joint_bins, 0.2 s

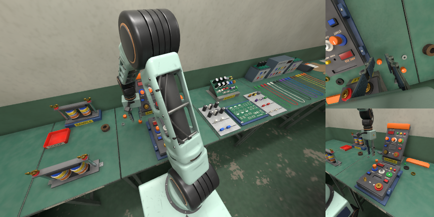R joints -11 28 1 108 0 45 20, 484 97 114, -1 0 -100, 13 99 0, 39. Torso joints 324. Base. Camera -5 105 681, 64 -26 -72, -37 -93 0

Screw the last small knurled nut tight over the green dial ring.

123 145 136 105 123 135 114 71 128 128 128 128
